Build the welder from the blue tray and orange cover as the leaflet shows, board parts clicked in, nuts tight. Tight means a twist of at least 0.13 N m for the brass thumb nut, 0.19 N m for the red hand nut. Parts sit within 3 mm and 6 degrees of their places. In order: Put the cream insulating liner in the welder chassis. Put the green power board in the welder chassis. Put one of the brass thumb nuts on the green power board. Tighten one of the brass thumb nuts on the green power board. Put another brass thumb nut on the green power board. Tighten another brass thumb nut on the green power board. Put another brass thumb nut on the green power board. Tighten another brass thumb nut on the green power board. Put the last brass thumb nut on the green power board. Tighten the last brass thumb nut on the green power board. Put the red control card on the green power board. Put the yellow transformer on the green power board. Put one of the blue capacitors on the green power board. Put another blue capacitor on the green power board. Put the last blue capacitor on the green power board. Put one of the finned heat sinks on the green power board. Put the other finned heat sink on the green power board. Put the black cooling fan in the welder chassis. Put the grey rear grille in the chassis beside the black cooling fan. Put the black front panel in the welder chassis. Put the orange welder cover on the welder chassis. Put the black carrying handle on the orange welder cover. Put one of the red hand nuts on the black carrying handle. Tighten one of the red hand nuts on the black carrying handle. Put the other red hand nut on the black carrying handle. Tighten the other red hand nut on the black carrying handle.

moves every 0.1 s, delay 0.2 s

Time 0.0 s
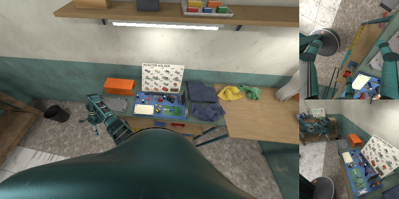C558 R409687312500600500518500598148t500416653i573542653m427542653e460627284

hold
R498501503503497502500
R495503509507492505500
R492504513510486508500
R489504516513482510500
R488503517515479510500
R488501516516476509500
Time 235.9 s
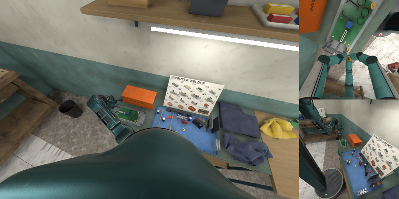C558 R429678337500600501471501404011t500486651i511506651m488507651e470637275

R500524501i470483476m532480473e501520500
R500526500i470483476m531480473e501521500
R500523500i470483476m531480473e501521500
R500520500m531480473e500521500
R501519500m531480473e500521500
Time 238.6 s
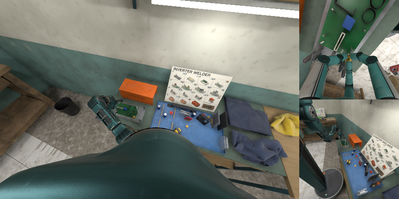C558 R429680336500600500471500404011t500486650i511506651m488507651e470637275

Rt499528481i467482472m534478468
Rt499528481i467482472m534478468
Rt499528481i467482473m534478468
Rt499528481i468482473m534478468
Rt499528481i467482473m534478468
Rt499528481i467482473m534478468
Rt499528481i467482473m534478468
Rt499527482i467482473m534478469
R500501499t499527482i468483473m534478469
R500503499t499527482i468483473m534478469
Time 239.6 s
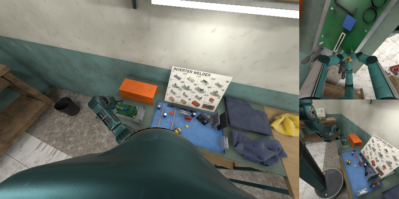C558 R429681336500600500471500404011t500486650i511506651m487507651e470637275

R500505500t499527482i468483474m534478469
R501505500t499527482i468483474m534478469
R501504500t499527482i468483474m534478469
R500504499t499527482i468483474m534478469
R501504499t499527482i468483474m534478469
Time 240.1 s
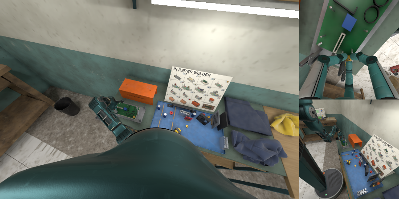C558 R429683336500600500471500404011t500486650i510506651m487507651e471637274

Rt499527482i468483474m534478469
R500500500500500500500t499527482i468483474m534478469
Rt499527482i468483474m534478469
Rt499527482i468483474m534478469
Rt499527482i468483474m534478469
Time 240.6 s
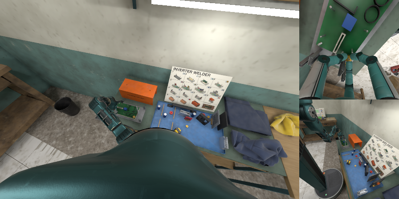C558 R429683337499600500471500404011t500486650i511506651m488507651e471637275

Rt499527482i468483474m534478469
Rt499527482i468483474m534478469
R500501499500500499500t499524485i472485479m530480475
Rt500510495i487493493m514491492
Rt500499500i500500501m500500501
Rt500499500i501500500m499500500
Rt500499500i501501500m499501500
Rt500499499i502501499m499501499
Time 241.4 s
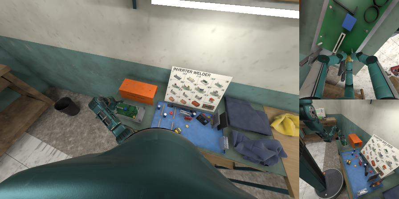C558 R428683336500600501471501404014t500484651i512507652m486508652e470637275

hold
Rt500499499m499501499
hold
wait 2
R501486500
R501474500500501501500t500498502i504502501m498501501
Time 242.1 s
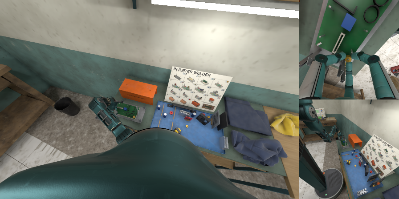C558 R429683336500600500471500404018t500481650i514508651m484509651e470637274

R500480500503504505500t500498501i500500499m501500500
R501492500505507509500t500505498i491495495m509495496
R502499499506509512500t500500501i499500500m501500500
R501500500506510513500t500506498i493496497m507496497
R501501500506510513500t500497502i507504503m494503503
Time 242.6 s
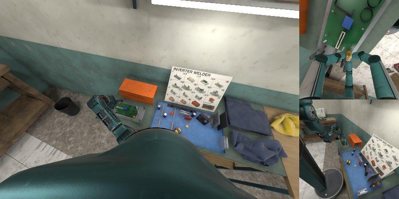C558 R429676336493600505466502406018t500481651i513508650m485508651e472639273

R501501499506510513500i506504503
R501501499505510514500t500496502
R501501500505509514500
R501502499504509514500
R501502499503509515500
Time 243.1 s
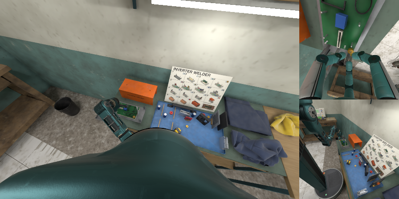C558 R429676336470594519448501415021t500480652i516509652m484509652e481644266

R501502500503509515500
R501502499503508515500
R501502499503508515500
R501502500503508515500
R500502500502507516500
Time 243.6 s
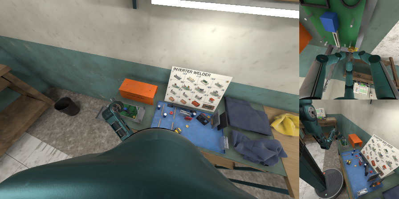C558 R428677336450581531436489424023t500480652i517510652m483510652e489647258

R500502499502507516500
R501503499501506516500
R501504499501505515500
R501509500501504509500
R500513500
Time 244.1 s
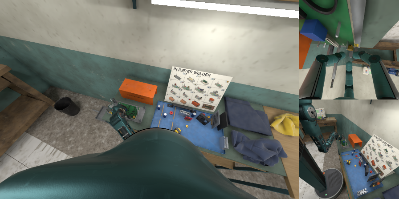C558 R428677337433561542432471433023t500480652i517510652m483510652e497649251

R500510500
R500504500
hold
hold
Rt500502500i498499500m502499500
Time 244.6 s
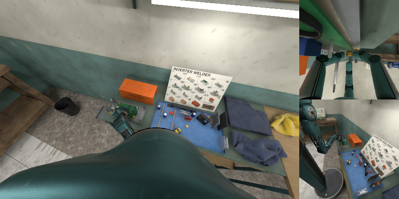C558 R428681337430555545432466435023t500480652i517510652m483510652e499649249

R500500500500504500500t500504499i495497498m505497498
R498501499499520500500t500513494i482490490m517490491
R496501498499536500500t500519490i475486484m523487485
R497499499501531500500t500508496i489494494m507496496
Rt500498501i503501502m487507507
R501499500499491500500i503502501
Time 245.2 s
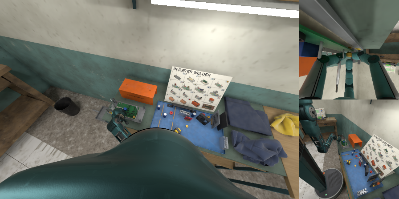C558 R428682337441556557420466451011t500483651i514508651m493504648e495649251

R503500500499471500500i502501501
R504500501500465500500i498499500m497502502
R502498502501479501500t500508497i489493495m510494496
R500500501501499500500t500516492i479488488m520489489
R497501499500520500500t500516492i479488487m519489488
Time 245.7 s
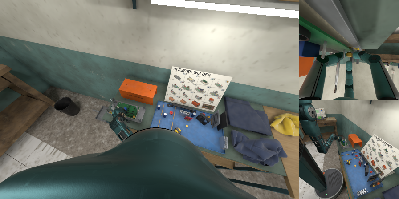C558 R428682337433556548428466440021t500481652i517510652m485509652e497649249

R496501498500536500500t500509495i486492492m506497496
R497499499501530500500t500504498i494497497m495503503
R499499500500511500500t500500501i501500500m490506506
R501500500499489501500t500499500i501501500m491505505
R502501501499470501500i501501500m494504503
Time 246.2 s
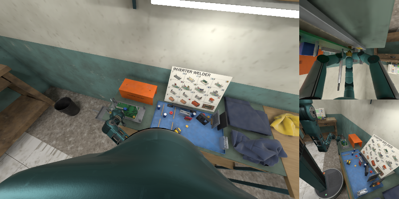C558 R428681337452556568413467465007t500482651i515509652m501500643e493649252

R503500501500467500500t500502500i499499500m494504505
R503498501502481500500t500507498i493496497m500500501
R500500500501501500500t500513494i484491492m510494495
R497501499499523500500t500515492i480489488m516491490
R496501498499536500500t500508496i489494494m506496496
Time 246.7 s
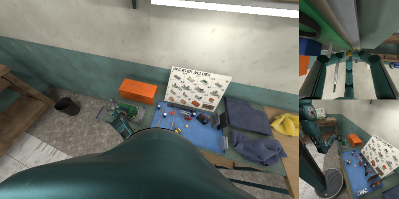C558 R428681337430556545431466436015t500482652i516509652m490506651e498649249

R498499499501527500500t500503499i496498498m496502502
R499499500501509500500t500500501i501501500m490506506
R501501500500488500500t500499500i501501500m491505505
R502501501499469500500i502501500m493504503
R503499501500467500500t500502499i499499500m499501501
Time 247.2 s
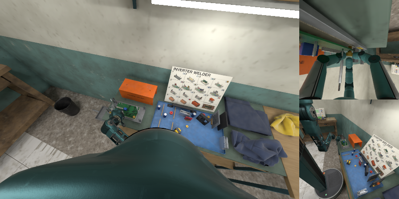C558 R428681337452556568412466466009t500482652i516509651m498501646e493649251

R503498501501483501500t500504499m498501502
R500500500500503500500t500510496i490494495m506496497
R497501498500524500500t500512495i485491492m511494494
R496501498500537500500t500507497i490494495m506496496
R498499499501526500500t500502499i498499499m498501501
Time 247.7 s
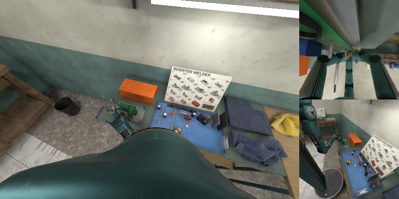C558 R428681337431556546430466437015t500483652i517510652m491505650e498649249

R499499500501507500500t500499500i502501501m492505504
R501500501499485500500i503501501m492505504
R502501501499467500500t500499500
R503499501501469501500t500503499i499499500m498501502
R502498501501485501500t500507497i494496497m504498499
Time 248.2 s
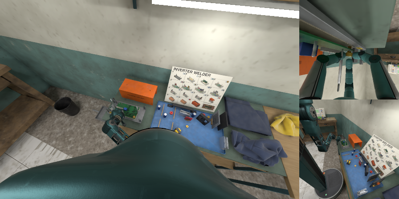C558 R428682337446556562416466458015t500481652i517510651m492504649e495649251

R500501500500505500500t500511495i488493494m509495495
R497501498499526500500t500507497i492495496m506496497
R497500497500536500500t500503499i495497498m501499500
R498499499501525500500t500501500i499499500m497502502
R499500500500505500500t500500499i501501500m495503502
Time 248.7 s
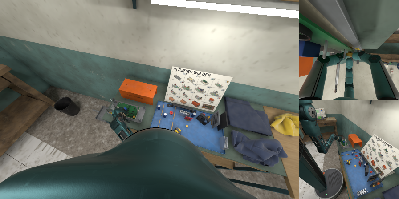C558 R428682337439556556421466449008t500484651i515509651m497502647e497649249

R501501500499483500500t500500499i502501500
R502501501499466500500m497502501
R503499501501470500500t500503500i498499500m499501502
R502498501t500508497i492495497m505497498
R499501500500507500500t500513494i485491492m513493492
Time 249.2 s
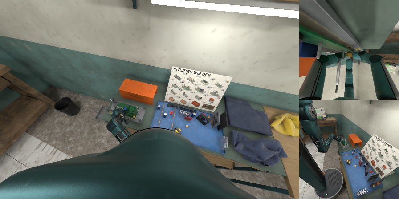C558 R428682337436557552424466445016t500481652i517510651m492505649e497649250

R496501499499527500500t500513493i484491491m513492491
R496500498500536501500t500506497i492495496m504498498
R498499499501523501500t500502500i499499500m495503504
R499500500500503500500t500499500i501501501m491505505
R501500501499481500500i502501501m492505504
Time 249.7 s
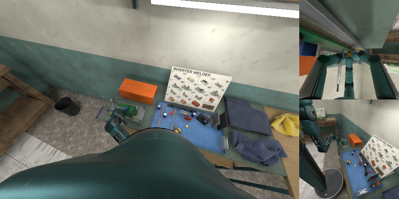C558 R428682337449556565414466462008t500483651i515508650m502499644e493649251

R502500501500465500500t500499500i503502501m490506504
R503499501501471500500t500501500i500500501m496502503
Rt500508497i491495496m506496498
R499501500500510500500t500516492i481489489m518490489
R497501498500530500500t500516492i480489488m518489487
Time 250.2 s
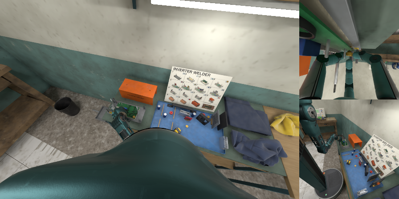C558 R428681337433556548428466439017t500481652i518510652m491505650e498649249

R497500498500536501500t500508496i489494494m505497496
R498499499501521501500t500501500i498499500m494504504
Rt500499500i502501501m490506506
Rt500499500i502501501m490506506
hold
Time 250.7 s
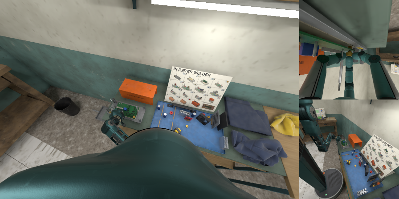C558 R428681337451556567413466465009t500483651i515509650m503498643e493649252

hold
R501501500499482500500
R502502501499464499500
R504499501501469500500t500499501i498499501m493504503
R503497501t500505498i495497498m502499499
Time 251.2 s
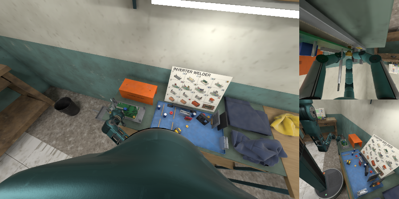C558 R428682337445556562416466457016t500480652i517510652m492504650e495649251

R499501500500507501500t500512494i486492492m512493493
R496502499499528500500t500514493i484491490m517490490
R497501498500536500500t500506498i492495496m506497497
R498498499501523500500t500501500i499499501m493504504
R500499500500503500500t500499501i502501502m489507506
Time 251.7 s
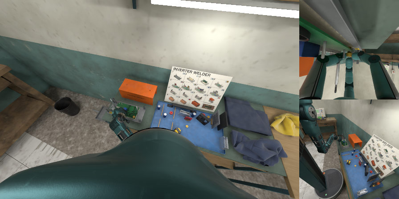C558 R428682336441557557420466451005t500483651i514508650m500500645e496649250

R501500501500481501500t500499500i502501501m490506505
R503501501500465500500i502501501m490506504
R503499501501471500500t500503500i499499501
R502498501t500505498i495497498m503498499
R499501500500510500500t500511495i487493493m513492493
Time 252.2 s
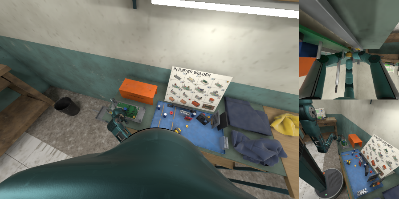C558 R428682337436556552425466444017t500480652i517510652m490506651e497649249

R496501499499530500500t500513494i484491491m517490491
R497500498500535501500t500506497i492495496m505497497
R498498499501521501500t500501500i499500501m493504504
R499499500500500500500t500499500i502501501m487507506
R501500501499479500500t500499500i502501501m489506505
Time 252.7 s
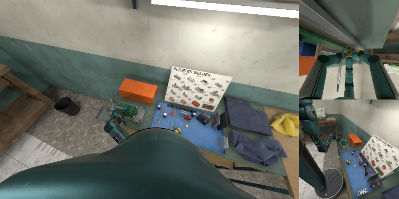C558 R428682337449556566414466462007t500482652i515508651m501500645e494649251

R503500501499465500500t500502500i499500500m496502502
R503498501501473500500t500501500m497502502
Rt500506497i492495496m505497497
R498501500500512501500t500511494i486492492m512493493
R497501499500532500500t500509496i489494494m509495495
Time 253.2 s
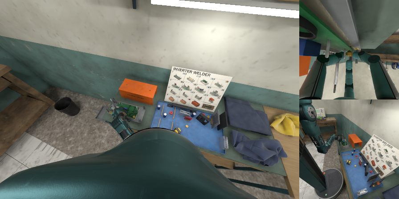C558 R428681337431556546430466437018t500481653i516509653m488507651e498649249

R498500498500534500500t500503499i495497498m501499500
R499499499501519500500t500500501i500500501m493504504
R500500500500499500500t500499500i501501501m492505504
R502500501499477500500i502501500m493504502
R503500501499464500500t500501500i500500501m495503503
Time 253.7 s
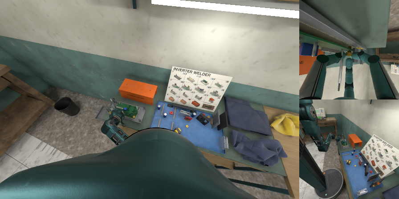C558 R428682337452556568412466466012t500481653i515509652m495503648e493649251

R503498501501474501500t500501500i499500500
R501499501502493501500t500507497i491495496m506497498
R498502500500514500500t500513494i483490490m515491491
R497502498499533500500t500508496i488493494m510494494
R498500498500534500500t500503499i495497498m501500500
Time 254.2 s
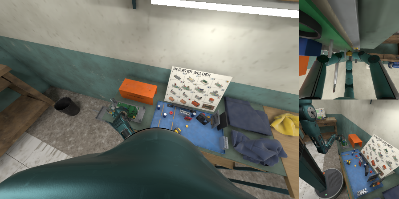C558 R428681337430556545431466436019t500481653i516509653m487508652e498649249

R499499500501518500500t500500501i501501501m491505505
R501500501500496500500t500499500i502501501m490506505
R502500501499475500500i502501500m492505503
R503500501500465500500t500502499i499500500m498501501
R503498501501476501500t500501499m498501501
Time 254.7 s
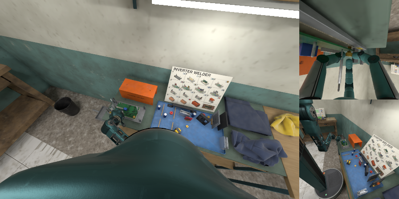C558 R428682337449556566414466462015t500480653i516509652m491505650e494649251

R501499501501494500500t500507497i491495496m506496497
R498502499500516500500t500512494i483490490m514492492
R497502498499534500500t500513494i482490489m515491491
R498499499500532500500t500506498i492495496m503498498
Rt500499500i502501501m490506505
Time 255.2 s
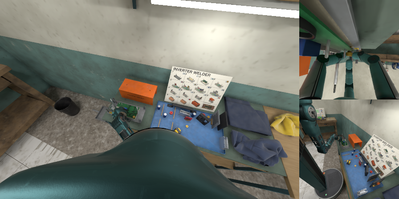C558 R428682336436556552425466444011t500483651i514508652m493504649e497649249

R500500500500494500500t500499500i502501501m487507507
R502500500500474501500
R504500501500465501500m495503503
R503498502501477500500t500508497i491495495m507496497
R500500502501497500500t500515493i481489489m517490490
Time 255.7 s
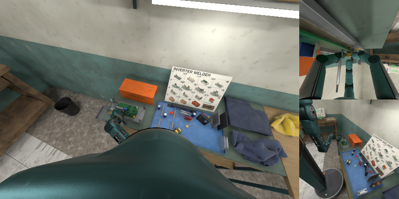C558 R428682337441556558420466451017t500480652i516509652m490506650e496649250

R497502500500518500500t500516492i479488487m519489488
R496501498499535500500t500510495i484491491m508495494
R497500499500531501500t500504498i493496497m497502502
Rt500499500i501500500m491505506
R501503500499492500500i502501501m491505506
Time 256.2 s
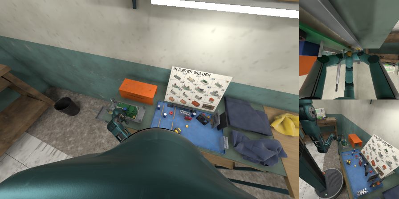C558 R428682336440556557420466450007t500484650i514508651m504498642e495649250

R503503500499472499500t500500499i502501501m493504504
R504501501500466500500t500501500i499499500m494503504
R502499501501479500500t500507497i489494494m504497498
R500501501501498500500t500516493i479488487m516491490
R497502499500520500500t500517491i477487485m519489486
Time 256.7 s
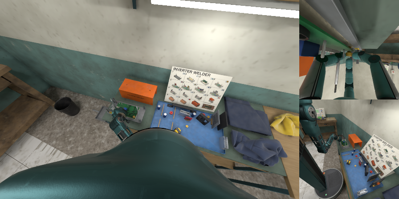C558 R428681337433556548428466440013t500481651i516509652m494504649e497649249

R497501498499536500500t500511495i484491491m508495494
R498502499500530500500t500503499i494497497m497502502
R500503500t500497501i503502501m490506507
Rt500495501i504502501m490506507
Rt500496501
